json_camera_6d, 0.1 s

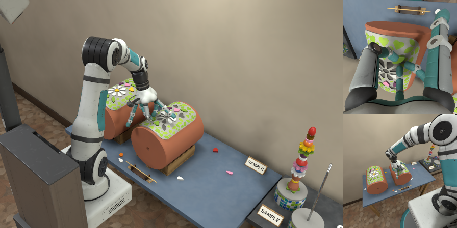R -91 19 1709, 20 88 43, 0 -44 90, 22, tips 0 -18 132, 100 -33 140, 11 15 132, -12 15 133, -105 -34 136. Base. Camera 1298, 4 -79 -61
{"arm": {"position": [-0.091, 0.019, 1.709], "rotation": [-0.981, 0.174, 0.089, 0.004, -0.440, 0.898], "gripper": 0.022, "thumb": [0.000, -0.018, 0.132], "index": [0.100, -0.033, 0.140], "middle": [0.011, 0.015, 0.132], "ring": [-0.012, 0.015, 0.133], "little": [-0.105, -0.034, 0.136]}, "base": [0.000, 0.000, 0.000]}

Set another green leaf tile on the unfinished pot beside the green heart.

{"arm": {"position": [-0.090, 0.018, 1.707], "rotation": [-0.979, 0.181, 0.092, 0.005, -0.434, 0.901], "gripper": 0.014, "thumb": [0.000, -0.013, 0.132], "index": [0.112, -0.037, 0.129], "middle": [0.008, 0.011, 0.132], "ring": [-0.009, 0.011, 0.132], "little": [-0.113, -0.036, 0.129]}, "base": [0.000, 0.000, 0.000]}
